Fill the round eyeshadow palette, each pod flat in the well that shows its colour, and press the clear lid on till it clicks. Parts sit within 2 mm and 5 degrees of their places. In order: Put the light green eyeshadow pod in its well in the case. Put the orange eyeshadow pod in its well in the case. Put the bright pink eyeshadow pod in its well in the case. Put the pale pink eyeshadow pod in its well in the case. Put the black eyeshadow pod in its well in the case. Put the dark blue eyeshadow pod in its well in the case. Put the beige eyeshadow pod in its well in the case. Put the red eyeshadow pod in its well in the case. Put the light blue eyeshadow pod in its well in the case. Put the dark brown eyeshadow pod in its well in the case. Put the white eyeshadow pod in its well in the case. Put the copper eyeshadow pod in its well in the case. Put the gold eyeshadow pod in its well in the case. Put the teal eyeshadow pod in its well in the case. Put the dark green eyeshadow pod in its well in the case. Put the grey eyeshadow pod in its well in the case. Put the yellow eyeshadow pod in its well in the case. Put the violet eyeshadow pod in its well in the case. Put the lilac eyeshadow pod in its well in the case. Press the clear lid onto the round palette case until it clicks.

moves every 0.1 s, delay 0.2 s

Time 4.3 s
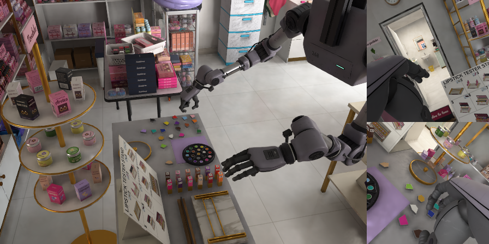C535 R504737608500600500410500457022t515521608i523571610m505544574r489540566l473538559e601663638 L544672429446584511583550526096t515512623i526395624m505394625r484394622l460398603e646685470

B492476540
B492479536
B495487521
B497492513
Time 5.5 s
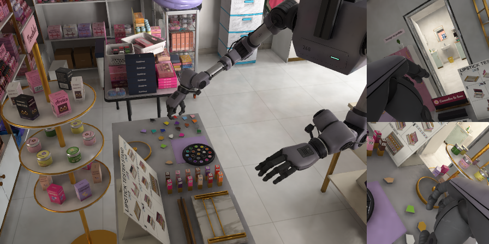C535 R487737591500600500423500436022t515521608i523571610m505544574r489540566l473538559e574663644 L570672428445584497574550545096t515512623i526395624m505394625r484394622l460398603e659685492

B487480538
B492487524
B495493514
B492490520
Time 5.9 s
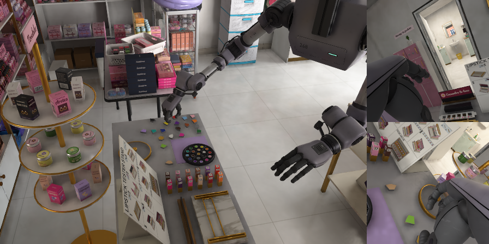C535 R483737586500600500429500430022t515521608i523571610m505544574r489540566l473538559e564663645 L580673430446584492570550552096t515512623i526395624m505394625r484394622l460398603e664685502

B487483535
L500501502501500500500 B484479542
B487483534
B493492517
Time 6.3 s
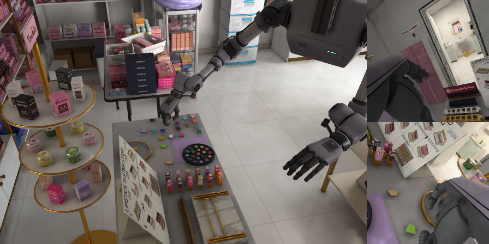C535 R480736578500600500436500423022t515521608i523571610m505544574r489540566l473538559e557663646 L592672433447584488564550559096t515512623i526395624m505394625r484394622l460398603e668685512

hold
hold
hold
hold
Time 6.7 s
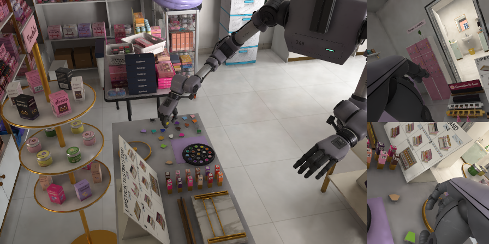C535 R480737576500600500438500422022t515521608i523571610m505544574r489540566l473538559e554663646 L595672433447584487563550560096t515512623i526395624m505394625r484394622l460398603e669685515

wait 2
R500502500 L500502500
R500508500e500508500 L500508500e500508500
R500515500e500516501 L500516500e500516500
R500522500e500521500 L500522500e500521500
